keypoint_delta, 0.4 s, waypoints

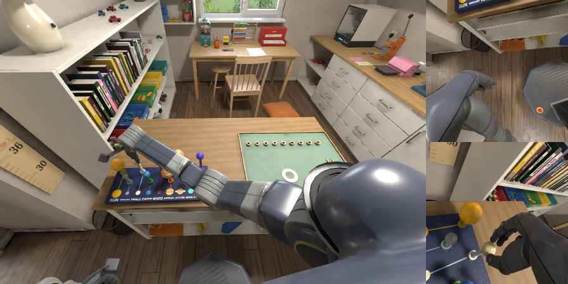R -345 580 422, 0 100 0, -70 0 71, 21, tips 16 28 125, 23 65 126, 6 65 126, -10 40 66, -22 39 60. L -260 592 -35, 32 85 -43, 50 -53 -68, 96, tips 15 12 123, 21 -106 124, 4 -106 125, -13 -107 122, -28 -104 102. Base. Head -26 48. Camera 727, 0 74 67, 100 0 0

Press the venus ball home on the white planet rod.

R501498499505500493492500506t499496499i501505499m501504500r500500500l501500500 L501499499500501500500501500 B500500500 E500500
